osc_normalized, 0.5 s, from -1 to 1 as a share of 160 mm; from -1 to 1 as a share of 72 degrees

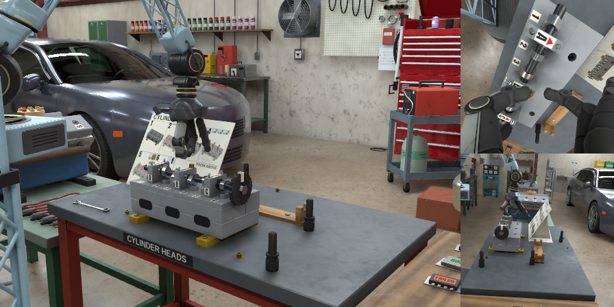R 454 -311 202, -8 -2 -100, 98 17 -9, 23, tips 0 -25 158, 30 126 156, 0 22 160, -30 125 157. Camera -809 -1011 524, 89 39 -21, 40 -92 0

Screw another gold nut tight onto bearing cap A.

[0.381, 0.711, -0.041, 0.024, -0.024, 0.323, 0.68, 0.000, 0.000, 0.000, 0.000, 0.000, 0.000, 0.000, 0.000, 0.000, 0.000, 0.000, 0.000]
